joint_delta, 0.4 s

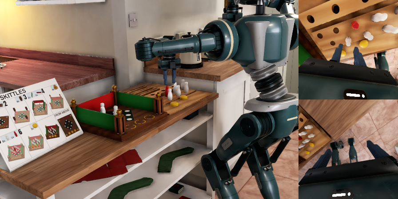R joints 120 41 -93 108 -63 98 -111, 389 -150 1048, 0 0 -100, 0 -100 0, 110. L joints 78 71 -82 125 -95 89 47, 358 286 846, 0 0 -100, -12 -99 0, 35. Torso joints 308. Base. Camera -1144 1167 1295, 85 -43 -30, -46 -89 -4

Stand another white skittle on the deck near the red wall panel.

L471497485494468470499500
